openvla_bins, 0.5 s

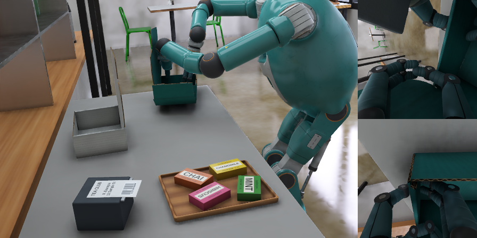R 28 -160 1875, -23 92 31, -3 31 -95, 7, tips 0 -13 143, 12 12 145, -12 11 145. L -50 -229 1894, 5 30 95, 3 95 -30, 0, tips 0 0 127, 12 -6 131, -12 -6 131. Base. Camera 550, -8 -93 -35

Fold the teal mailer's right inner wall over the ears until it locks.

127 127 130 129 128 129 0 128 131 127 128 127 128 128 127 128 124 110 124 127 126 131 0 128 130 129 128 124 129 128 124 129 128 128 128
